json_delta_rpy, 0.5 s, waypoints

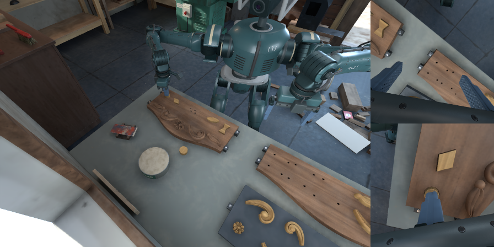R 289 -402 45, -1 0 -100, 100 9 -1, 0. L 480 103 201, 0 0 -100, 0 100 0, 110. Base. Camera 939 -119 697, -58 -17 -79, -24 97 -3

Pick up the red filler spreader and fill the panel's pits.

{"right": {"position": {"x": 53.2, "y": -28.2, "z": 27.0}, "rotation": {"roll": -0.2, "pitch": 0.2, "yaw": 0.6}, "grip": 0.48}, "left": {"position": {"x": 0.5, "y": -0.2, "z": -0.3}, "rotation": {"roll": 0.0, "pitch": -0.1, "yaw": 0.0}}, "base": {"forward": 0.1, "left": 0.1, "turn_left": 0.0}}
